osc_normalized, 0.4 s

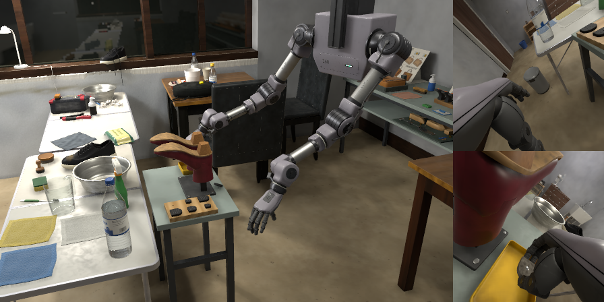R 485 -549 78, 0 0 -100, 94 -34 0, 31, tips 15 24 124, 23 70 125, 5 71 125, -12 43 56, -28 40 51. L 610 125 69, 0 0 -100, -100 0 0, 96, tips 15 12 123, 26 -105 124, 5 -106 125, -16 -106 122, -40 -102 103. Base. Camera 1492 1098 958, -54 -74 -41, -80 60 -2

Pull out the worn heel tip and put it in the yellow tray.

[0.004, -0.001, -0.170, -0.005, -0.013, 0.014, 0.66, 0.000, 0.000, 0.000, 0.000, 0.000, 0.000, 0.000, 0.000, 0.000, 0.000, 0.000, 0.000, 0.000, 0.000, 0.000, 0.000, 0.000, 0.000, 0.000, 0.000, 0.000, -1.00, 0.000, 0.000, 0.000, 0.000, 0.000, 0.000, 0.000, 0.000, 0.000, 0.000, 0.000, 0.000, 0.000, 0.000, 0.000, 0.000, 0.000, 0.000]
